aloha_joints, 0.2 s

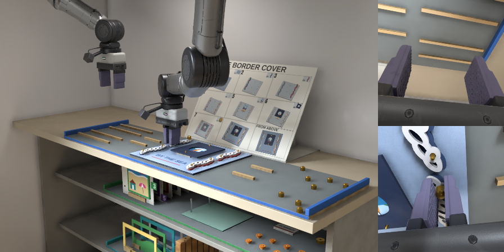R joints 3 -6 -64 73 0 -80 63, 215 113 35, 0 0 -100, -2 100 0, 12. L joints -4 77 -63 135 26 -61 72, 151 339 197, 0 0 -100, -2 100 0, 67. Torso joints 686. Base. Camera -747 -977 415, 67 71 -22, 72 -69 0
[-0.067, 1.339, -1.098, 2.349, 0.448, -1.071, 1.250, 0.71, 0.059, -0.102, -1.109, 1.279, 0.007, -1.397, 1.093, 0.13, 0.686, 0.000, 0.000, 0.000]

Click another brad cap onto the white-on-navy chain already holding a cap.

[-0.066, 1.341, -1.097, 2.351, 0.450, -1.071, 1.250, 0.71, 0.059, -0.101, -1.108, 1.275, 0.008, -1.392, 1.091, 0.00, 0.685, 0.000, 0.000, 0.000]
